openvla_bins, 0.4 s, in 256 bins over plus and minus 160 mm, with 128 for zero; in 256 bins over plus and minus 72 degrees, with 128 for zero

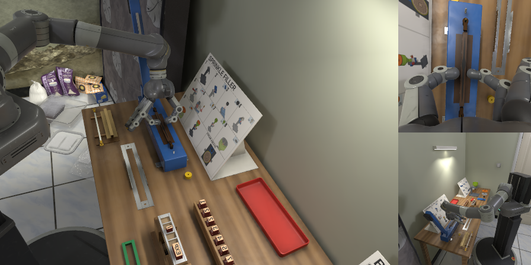R -141 -32 1186, 4 95 30, -92 15 -35, 15, tips 0 -23 156, 30 122 160, 0 15 157, -30 122 160. Base. Camera 868, 6 -74 -67

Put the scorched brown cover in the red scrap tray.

128 132 132 128 128 128 38 128 128 128 128 129 127 128 128 128 128 129 128 128 128 128
